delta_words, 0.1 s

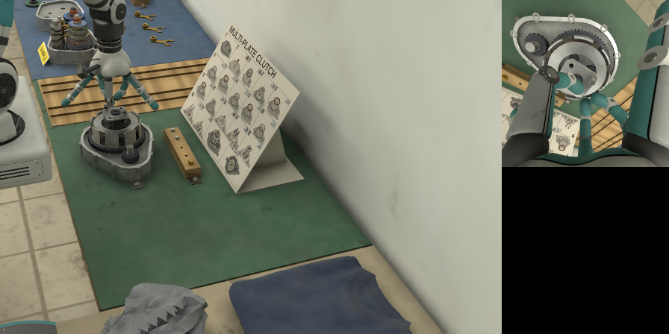R -303 915 1541, -1 100 -3, -5 3 100, 17, tips 0 -16 133, 112 -36 130, 10 13 132, -10 14 133, -111 -36 131. Base. Camera 1859, 3 58 81, 100 -6 0

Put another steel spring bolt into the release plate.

R right 27 up 4 away 8 ccw 15 open 1t500500500i501499499m500500500r500500500l498499498 B500500500
